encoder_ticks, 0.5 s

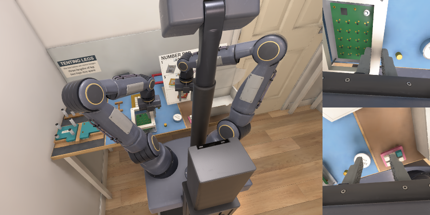R joints -26 12 15 113 -19 70 66, 310 -60 973, 0 0 -100, -27 -96 0, 50. L joints -3 2 26 128 -21 62 40, 283 139 926, 0 0 -100, 0 -100 0, 18. Torso joints 428. Base. Camera -325 138 1590, 70 -6 -71, -19 -98 -10
1748,2180,2222,3335,1828,2849,2800,50,2018,2071,2341,3503,1806,2751,2506,18,428,0,0,2048

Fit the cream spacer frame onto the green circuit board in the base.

1748,2180,2222,3335,1828,2849,2800,50,2018,2098,2337,3526,1778,2710,2533,9,428,0,0,2048
